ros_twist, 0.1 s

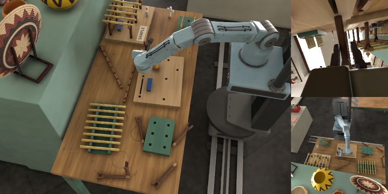R 653 102 94, 5 -86 -50, 100 6 0, 26. Base. Camera 457 1132 1294, 11 -52 -85, -98 -19 0

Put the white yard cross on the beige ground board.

twist: {linear: {x: -0.009, y: 0.108, z: 0.064}, angular: {x: 0.00, y: 0.00, z: 0.00}}
gripper: {position: 0.026}
cmd_vel: {linear: {x: 0.000, y: 0.000}, angular: {z: 0.00}}
